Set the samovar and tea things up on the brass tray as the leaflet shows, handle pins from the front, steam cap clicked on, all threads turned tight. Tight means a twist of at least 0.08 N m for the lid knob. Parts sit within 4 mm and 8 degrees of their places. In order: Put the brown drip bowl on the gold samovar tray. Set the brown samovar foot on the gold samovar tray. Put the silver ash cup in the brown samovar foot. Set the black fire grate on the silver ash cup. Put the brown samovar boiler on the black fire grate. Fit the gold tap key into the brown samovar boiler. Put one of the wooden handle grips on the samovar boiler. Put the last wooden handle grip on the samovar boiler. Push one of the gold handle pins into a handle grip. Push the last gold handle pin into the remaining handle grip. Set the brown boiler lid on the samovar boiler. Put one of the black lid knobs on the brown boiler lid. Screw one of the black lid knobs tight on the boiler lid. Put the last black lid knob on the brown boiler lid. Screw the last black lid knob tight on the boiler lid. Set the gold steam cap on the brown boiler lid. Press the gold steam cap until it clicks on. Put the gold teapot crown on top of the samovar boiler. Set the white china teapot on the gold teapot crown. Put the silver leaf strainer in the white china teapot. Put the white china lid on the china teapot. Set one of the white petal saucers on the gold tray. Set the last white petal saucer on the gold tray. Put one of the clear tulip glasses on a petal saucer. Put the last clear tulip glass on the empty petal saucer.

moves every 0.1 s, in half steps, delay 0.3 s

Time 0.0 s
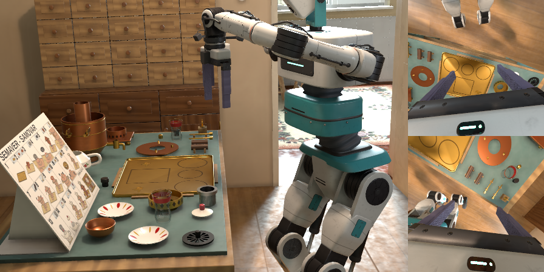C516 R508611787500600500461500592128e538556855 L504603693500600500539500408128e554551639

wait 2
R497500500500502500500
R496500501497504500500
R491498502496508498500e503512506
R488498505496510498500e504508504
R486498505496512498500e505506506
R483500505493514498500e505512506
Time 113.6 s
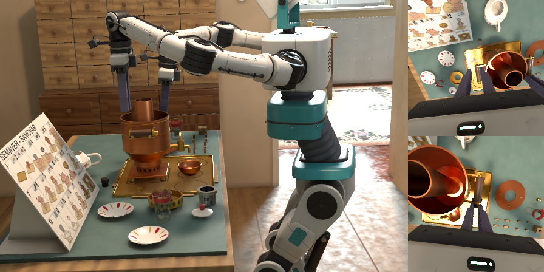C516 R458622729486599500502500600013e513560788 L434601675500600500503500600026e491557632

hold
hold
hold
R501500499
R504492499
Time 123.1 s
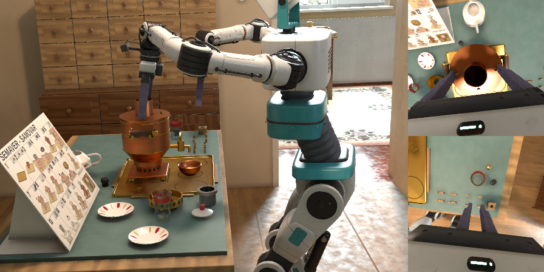C516 R487631807486599500502500600025e554565856 L444612702483598500501500600128e489558636

L454466488500470497500
L435484472500466497500
L421500460500466500460
L419520457500466500460e489504523
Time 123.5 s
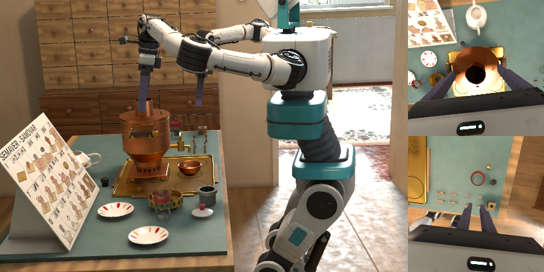C516 R487631807486599500502500600025e554565856 L442605702483599499493500600128e488556639

L422536457501464499460e484506530
L431554465502464496460
L443570473503464495460
L456582478503464495460
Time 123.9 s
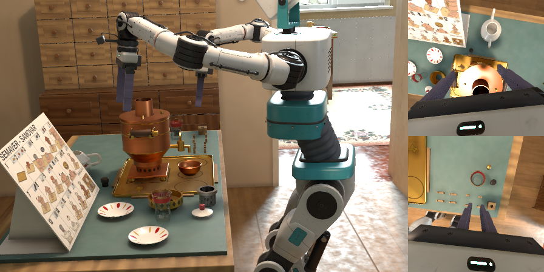C516 R487631807486599500502500600025e554565856 L426604695486599495468500595125e486555645

L464592481506464495475
L474598486506464495500
L481602488504464496500
L488604489504466496500
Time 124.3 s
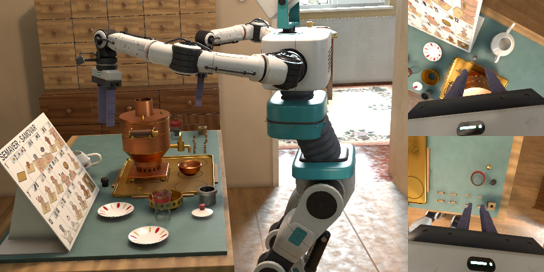C516 R487631807486599500502500600025e554565856 L414618688493600495443500582044e482561652

L495604491506468497500e496548504
L500592494504472499500e500536500
L503574495504478499500
L503542497503486500500
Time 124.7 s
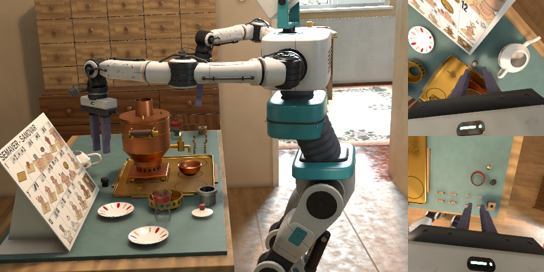C516 R487631807486599500502500600025e554565856 L410640685498600497423500564039e480573657

hold
hold
hold
L500516500
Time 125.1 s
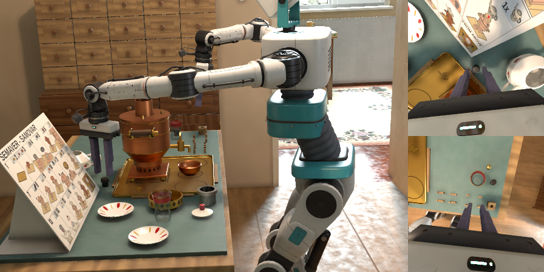C516 R487631807486599500502500600025e554564856 L410656684500600500414500550039e480580657

L500532500
L501536501
L500528503
L500516500
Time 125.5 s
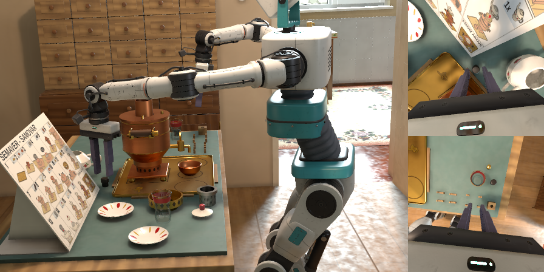C516 R487631807486599500502500600025e554564856 L410657684499600500413499550039e480580656

L499506499
hold
L500500500500500500478
hold
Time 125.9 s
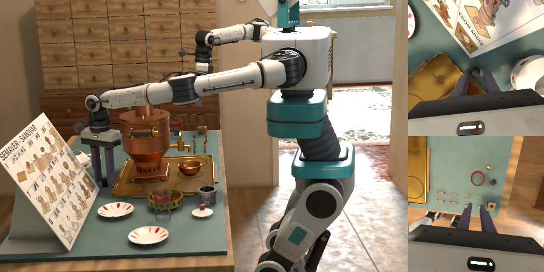C516 R487631807486599500502500600025e554564856 L410663685500600500414499550039e480584658

hold
hold
hold
hold
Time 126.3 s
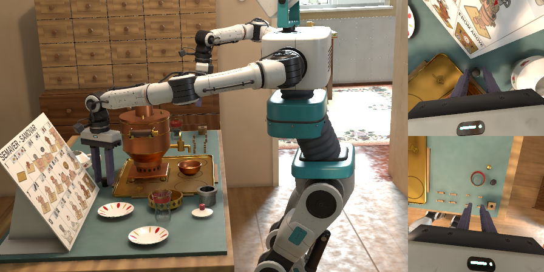C516 R487631807486599500502500600025e554564856 L410664684499600500413499550036e480584658

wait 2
L497468497500494500500
L495432491500484500500
L496406487500474500500
L504400486500466497500
